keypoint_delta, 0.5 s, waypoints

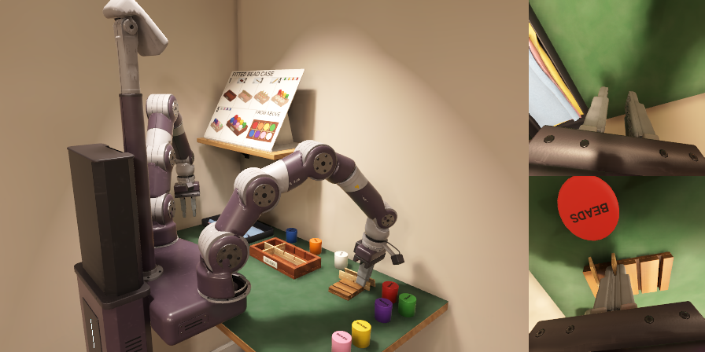R 289 582 1049, -15 98 14, -72 -1 -70, 3. L -297 511 1451, 4 100 0, -99 4 -16, 27. Base. Camera 613, 0 24 97, 100 0 0

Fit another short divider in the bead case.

R494457500499500500505500507 L500500500
